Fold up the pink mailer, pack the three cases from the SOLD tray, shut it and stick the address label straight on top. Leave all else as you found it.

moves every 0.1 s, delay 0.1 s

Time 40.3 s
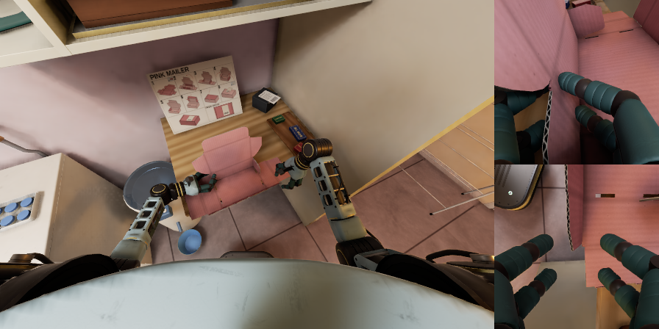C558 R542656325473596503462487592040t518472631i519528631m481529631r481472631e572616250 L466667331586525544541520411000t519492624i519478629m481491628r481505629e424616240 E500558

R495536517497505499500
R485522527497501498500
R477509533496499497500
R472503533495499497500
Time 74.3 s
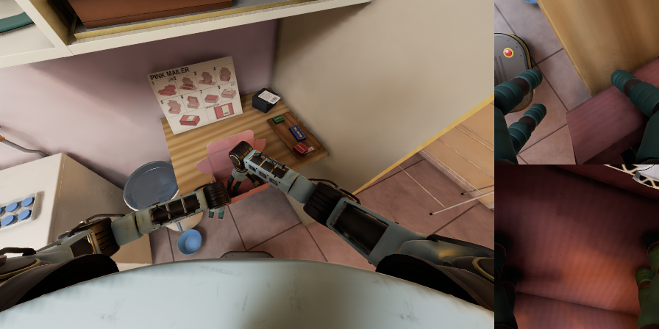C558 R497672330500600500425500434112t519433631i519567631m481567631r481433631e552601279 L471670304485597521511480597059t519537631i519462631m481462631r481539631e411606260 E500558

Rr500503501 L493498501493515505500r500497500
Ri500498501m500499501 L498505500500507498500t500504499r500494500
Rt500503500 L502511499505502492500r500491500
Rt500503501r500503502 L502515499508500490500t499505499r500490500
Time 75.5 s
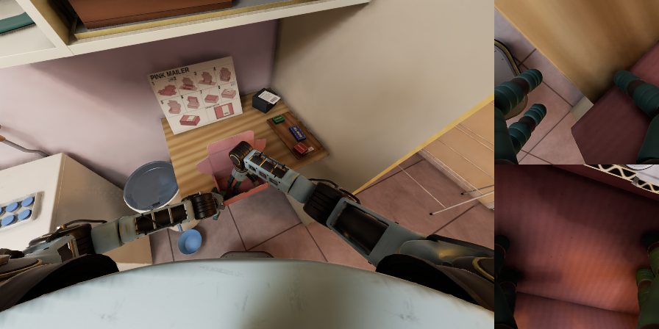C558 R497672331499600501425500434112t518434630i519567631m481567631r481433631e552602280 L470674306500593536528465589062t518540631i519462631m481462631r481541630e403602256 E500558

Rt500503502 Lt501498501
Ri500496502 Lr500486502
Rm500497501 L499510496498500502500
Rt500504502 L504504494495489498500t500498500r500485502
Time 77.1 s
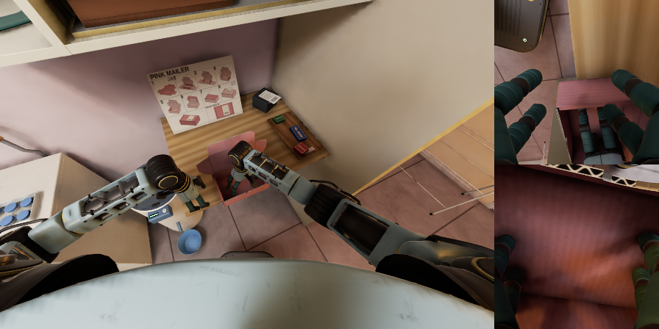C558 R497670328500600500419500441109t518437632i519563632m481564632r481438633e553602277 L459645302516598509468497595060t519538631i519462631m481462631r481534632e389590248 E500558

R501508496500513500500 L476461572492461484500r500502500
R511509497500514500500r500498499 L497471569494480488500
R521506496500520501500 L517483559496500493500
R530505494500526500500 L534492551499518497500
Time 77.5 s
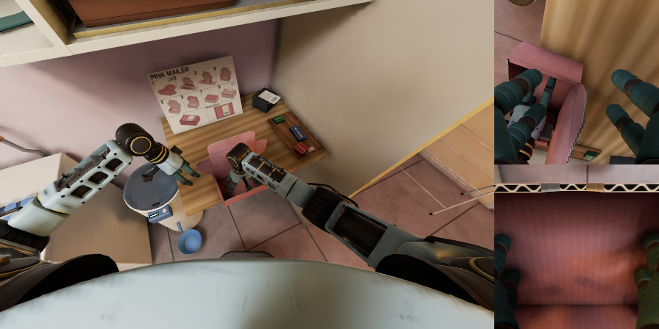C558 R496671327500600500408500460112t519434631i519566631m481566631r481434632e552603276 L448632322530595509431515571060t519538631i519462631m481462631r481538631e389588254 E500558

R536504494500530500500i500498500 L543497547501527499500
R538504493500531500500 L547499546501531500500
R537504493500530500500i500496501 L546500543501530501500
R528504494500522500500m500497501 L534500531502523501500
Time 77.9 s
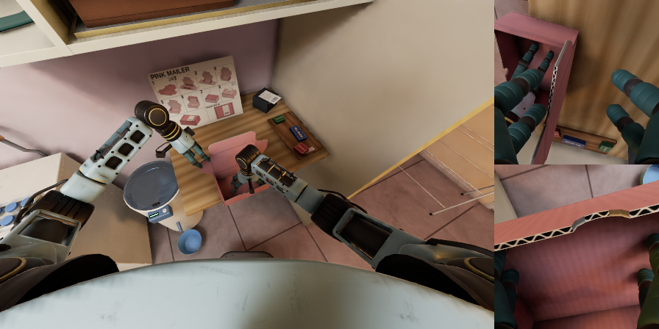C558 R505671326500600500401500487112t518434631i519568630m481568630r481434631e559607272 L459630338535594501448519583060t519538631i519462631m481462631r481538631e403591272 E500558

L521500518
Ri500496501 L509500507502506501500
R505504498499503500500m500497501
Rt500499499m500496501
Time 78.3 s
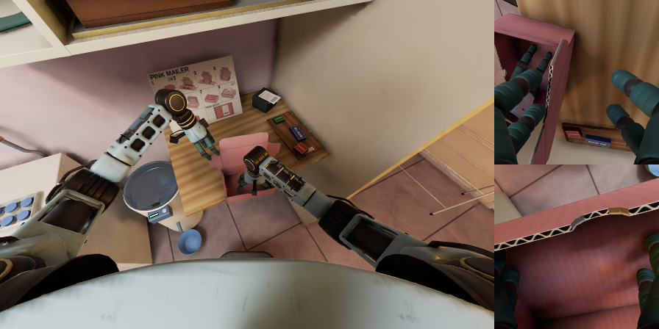C558 R510671324500600501400500505112t518434631i519567630m481567630r481435631e563609269 L467630345534594495464518592060t519538631i519462631m481461631r481538631e412589281 E500558

Rr500498499
Ri500497502m500496502 L502500499
hold
Rt500500501 B501500501
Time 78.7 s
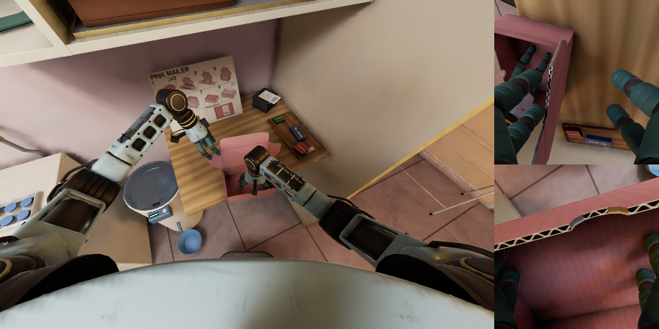C558 R511671325500600500400500506112t518434630i519567630m481567630r481435631e563609269 L467630346534594495465518592060t519538631i519462631m481461631r481538631e413589282 E500558

Ri500496502m500496502 B503500502
B504499503
Rt501501500m500496501 B505499504
Rm500496501 B505499505
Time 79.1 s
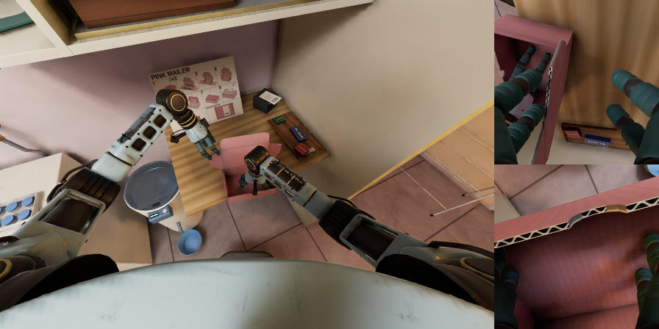C558 R511671325500600500400500506112t519433631i519566631m481566631r481434631e563609269 L467630346534594495465517592060t519538631i519462631m481461631r481538631e413589282 E500558

B506499506
Rt500502501 B507499506
B509499507
Rm500498501 B509499507
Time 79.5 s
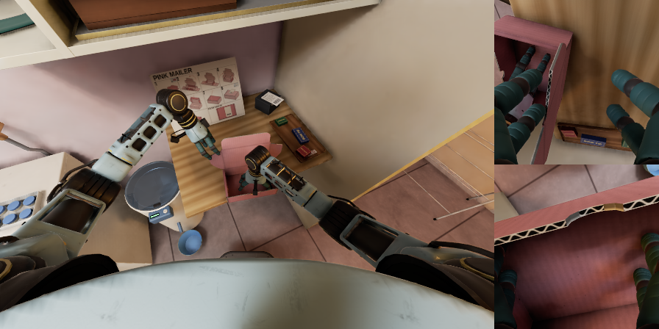C558 R511671325499600500400499507112t519432630i519565632m481565631r481432630e563609269 L467630346534594495465517592060t519538631i519462631m481461631r481538631e413589282 E500558

Rt499503501i500499500r500501501 B509499508
Rm500499501 B510499508
Rt499504502i500500499 B511499509
Ri500501500r500502501 B511498509
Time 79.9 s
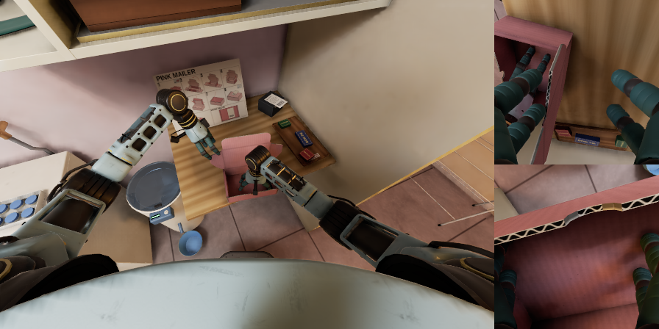C558 R511671325499600500400499507112t519433631i519564632m481564632r481432630e563609269 L467630346534594495465517592060t519538631i519462631m481461631r481538631e412589282 E500558

Rt499504502i500501500m500501500r500503501 B511498510
B511498510
Rt499504501i500501500r500503501 B511499509
B511499509
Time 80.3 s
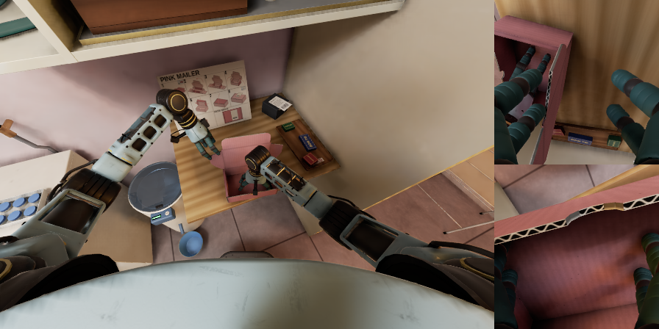C558 R511671325500600500400500507112t519434631i519565631m481565632r481433631e563609269 L467630346534594495465517592060t519538631i519462631m481461631r481538631e412589282 E500558

Ri500501500 B511498509
B511498510
Rm500500499r500503502 B511498509
Rr500503501 B511499509
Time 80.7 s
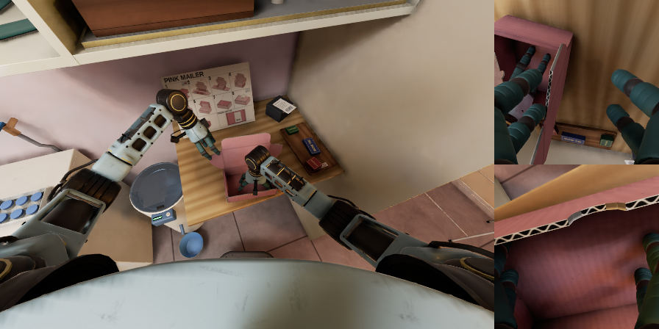C558 R511671325500600500400500507112t518435631i519566631m481566632r481434631e563609268 L467630346534594495465517592060t519538631i519462631m481462631r481538631e413589282 E500558

B510499508
Rt500502501 B509499508
Ri500500499 B508499507
B508499506
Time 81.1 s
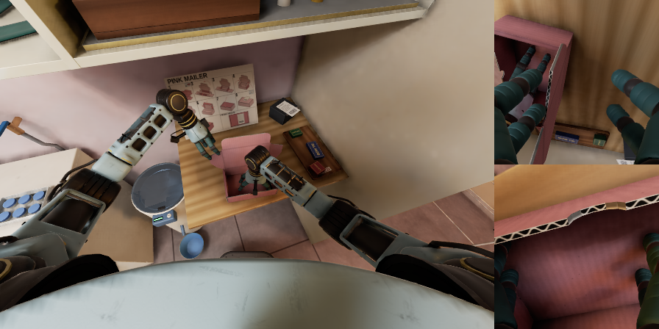C558 R511671325500600500400500507112t519435631i519566631m481566631r481434631e563609269 L467630346534594495465517592060t519538631i519462631m481461631r481538631e413589282 E500558

B507499506
Rm500500501 B506499505
Rt499502500 B505499504
B504499503
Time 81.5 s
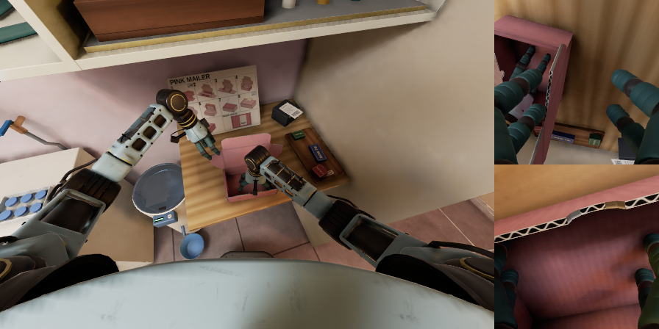C558 R511671324500600500400500507112t519434631i519566630m481566631r481434631e563609269 L467630346534594495465517592060t519538631i519462631m481461631r481538631e412589282 E500558

B503499503
Rt499501501i500500501r500503502 B502500502
hold
hold
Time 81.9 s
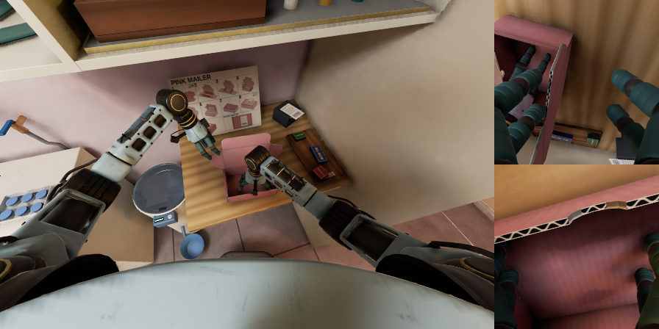C558 R511671325500600500400500507112t518434631i519566631m481566631r481434631e563609269 L467630346534594495465517592060t519538631i519462631m481462631r481538631e412589282 E500558

Rr500504501 B501499501
B503499502
Rt500501500 B504499503
B504500504
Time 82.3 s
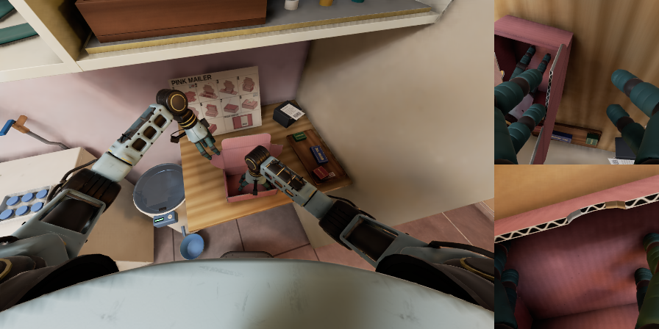C558 R511671325500600500400500507112t518434631i519566631m481566631r481434631e563609269 L467630346534594495465517592060t519538631i519462631m481462631r481538631e412589283 E500558

B505500505
B506499505
B507499506
B508499507
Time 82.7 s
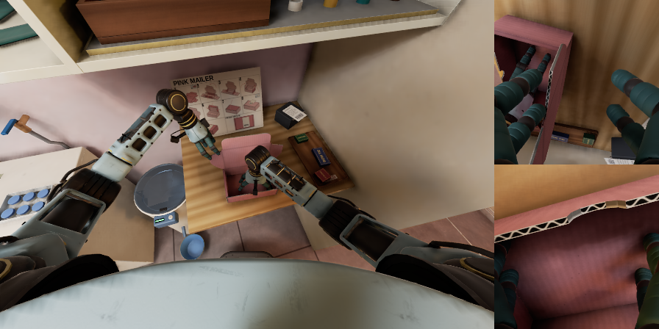C558 R511671325500600500400500507112t519434631i519566631m481566631r481434631e563609269 L467630346534594495465517592060t519538631i519462631m481462631r481538631e413589282 E500558

B509499507
Rm500500499 B510498507
B510498508
B510498509
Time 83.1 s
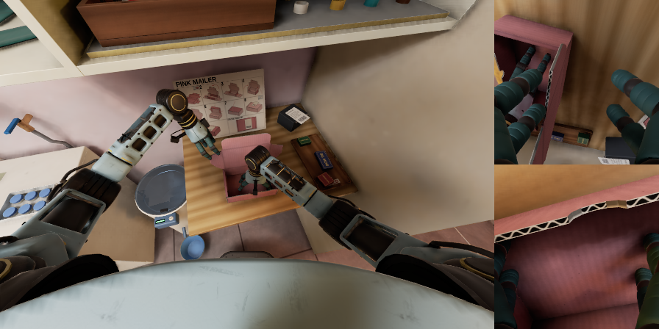C558 R511671325500600500400500507112t519434631i519566631m481566631r481434631e563609269 L467630346534594495465517592060t519538631i519462631m481462631r481538631e413589282 E500558

Rr500504502 B511499509
B511499509
B511499510
Rt500500501 B511498510
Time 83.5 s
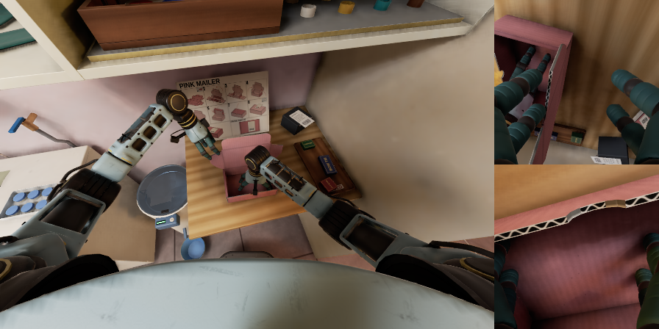C558 R511671325500600500400500507112t519434631i519566631m481566630r481433631e563609269 L467630346534594495465517592060t519538631i519462631m481461631r481538631e412589282 E500558

Ri500500499m500500501 B512498510
B511498509
Ri500500499 B511499509
Rt499501500 B511499508
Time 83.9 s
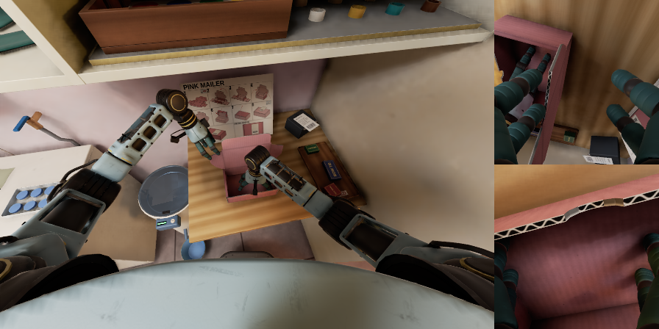C558 R511671325500600500400500507112t519433631i519566631m481566631r481433631e563609269 L467630346534594495465517592060t519538631i519462631m481461631r481538631e412589282 E500558

Rt499502500r500505502 B510499508
B509498508
B509498508
Ri500500501 B509499507
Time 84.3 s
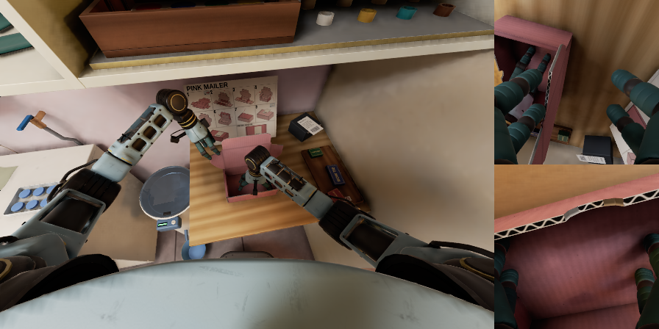C558 R511671325500600500400500507112t519434631i519566630m481566631r481434631e563609268 L467630346534594495465517592060t519538631i519462631m481461631r481538631e413589282 E500558

Rr500505501 B507499506
B506499505
B505499505
B505500504
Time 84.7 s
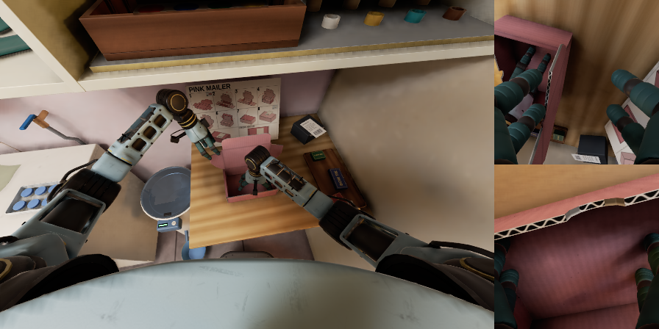C558 R511671325500600500400500507112t519434631i519567631m481566631r481434631e563609269 L467630346534594495465517592060t519538631i519462631m481461631r481538631e413589282 E500558

Rr500505502 B504500503
Ri500499501
Lm500501500 B501499501
Rm500499500 B503499503
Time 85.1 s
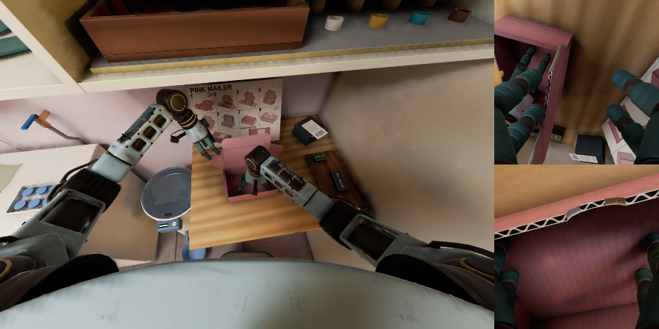C558 R511671325500600500400500507112t519434631i519567631m481566631r481434631e563609269 L467630346534594495465517592060t519538631i519462631m481461631r481538631e412589282 E500558

B511498510
B519498516
Ri500499500r500504502 B521497517
B513498510
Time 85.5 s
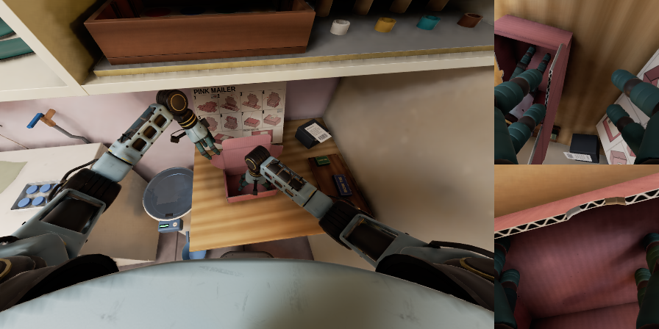C558 R511672325500600500400500507112t519434631i519566632m481566631r481435631e563609269 L467629347534594496465517592060t519538631i519462631m481462631r481538631e413589283 E500558

Ri500498500
hold
Ri500498500
Rr500503501
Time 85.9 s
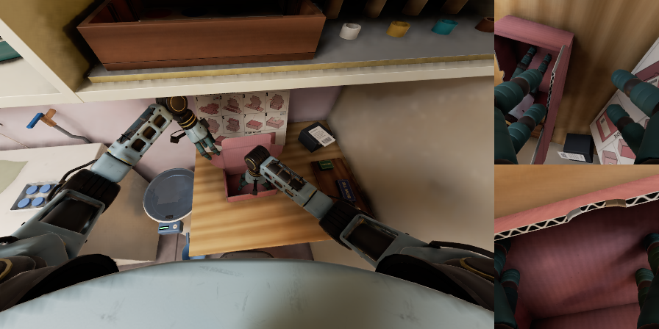C558 R511671325500600500400500507112t518434631i519567631m481566631r481435632e563609269 L467630345534594495465517592060t519538631i519462631m481462631r481538631e412589282 E500558

hold
hold
Ri500498501
Rr500503501
hold
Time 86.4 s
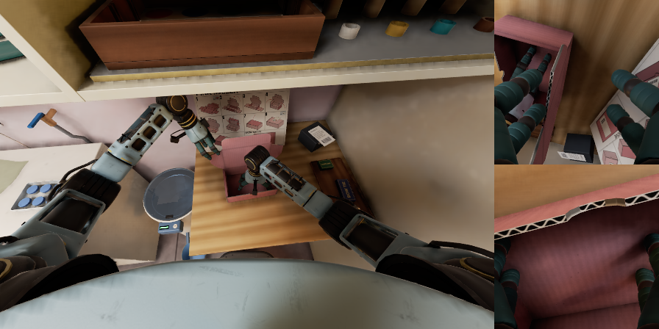C558 R511671325500600500400500507112t518434631i519566630m481566631r481435631e563609269 L467630346534594495465517592060t519538631i519462631m481462631r481538631e412589282 E500558

hold
R501472500500500500500t500511500i500487501m500488500r500511500 L499500498500499500500t500490500i500511500m500511500r500489500
R503446499t501512500i500486501m500487501 L497500496500497500500t500497500i500506500m500506500r500494500
R514429499t501511499m500488500r500510499 L495499494500496500500t500495499i500509499m500509499r500491499
R530431497500499500500t500511499i500490499m500489499r500509499 L494499492500495500500t500493498i500511498m500512498r500489498
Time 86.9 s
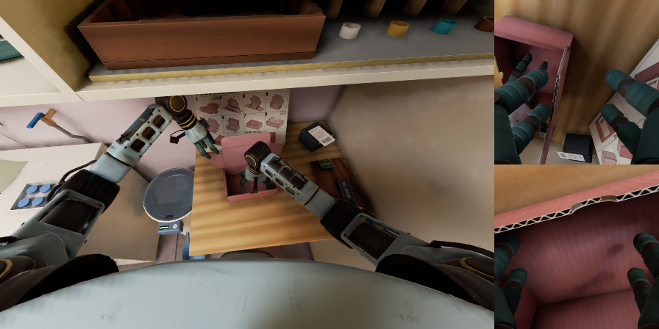C558 R511663324500600500400500507095t518444631i519556632m481557632r481444632e564609269 L466630345534594496464518592048t519533631i519468631m481468631r481532631e412589281 E500558

R554452495500498500500t500506500i500490499m500490499r500510499 L493499491500495500500t500491499i500512498m500512498r500488498
R573474494500497500500t500506501i500496500m500496500r500504500 L494499492500495500500t500491499i500512498m500512498r500488498
R587491494t500504500i500495500m500495500r500505500 L494500492500495500500t500491499i500511498m500512498r500489498
R593499494499497499500t500506501i500493501m500492501r500507501 L495500493500495500500t500502501i500494502m500495502r500506502
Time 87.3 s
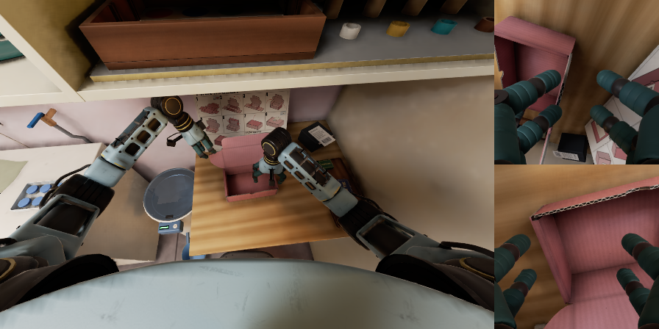C558 R523649324500600501400500506079t519452631i519547631m481548631r481452631e575608268 L465630343534594497459518590030t519525630i519479629m481478629r481521630e409590278 E500558

R595501494499497499500t500515499i500478499m500477499r500522499 L495500493500495500500
R594501493499496499500t500504500i500494500m500493500r500507500 L494500493500495500500
R594502493t500497499i500504499m500504499r500497499 L493500492500495500500m500494501
R594502493500497499500t500492500m500511500r500490500e549476468 L493500492500495500500i500498500r500502500
